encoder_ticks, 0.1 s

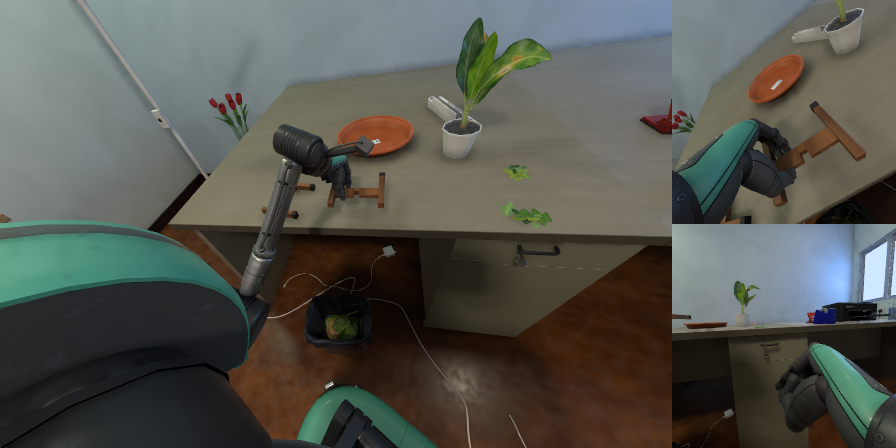R joints -29 1 26 118 108 -53 -58, 351 -235 678, 42 71 -57, 86 -10 51, 0, tips 21 44 81, 18 47 124, 7 44 75, -10 40 66, -22 39 60. L joints 23 23 12 127 13 -100 26, 505 348 820, 6 -5 -100, -90 -44 -3, 19, tips 16 -30 124, 23 -64 125, 6 -64 125, -10 -41 57, -21 -41 52. Torso joints 145. Base. Head 38 36. Camera 179 54 1180, 46 50 -73, 60 -79 -16
1713,2060,2349,3390,3275,1445,1389,0,21,44,81,18,47,124,7,44,75,-10,40,66,-22,39,60,2306,2312,2185,3499,2200,907,2341,19,16,-30,124,23,-64,125,6,-64,125,-10,-41,57,-21,-41,52,145,0,0,2048,2481,2457

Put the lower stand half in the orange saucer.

1713,2060,2349,3390,3275,1445,1389,0,22,44,81,18,47,124,7,44,75,-10,40,67,-22,39,60,2318,2315,2185,3500,2204,892,2341,4,19,-64,108,21,-47,119,5,-47,117,-10,-42,56,-21,-41,51,145,0,0,2048,2480,2458
